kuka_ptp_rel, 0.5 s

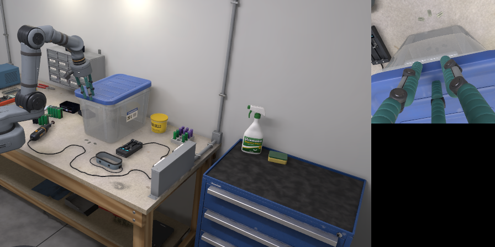R joints 7 -20 1 114 -19 60 -48, 546 48 219, 24 2 -97, -71 69 -16, 34. Torso joints 871. Base. Camera -302 -1561 956, 63 64 -44, 73 -67 8

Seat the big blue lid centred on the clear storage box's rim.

PTP_REL {A1 0.71, A2 0.24, A3 2.01, A4 0.35, A5 1.12, A6 -2.86, A7 -0.14}
GRIP(25.7)
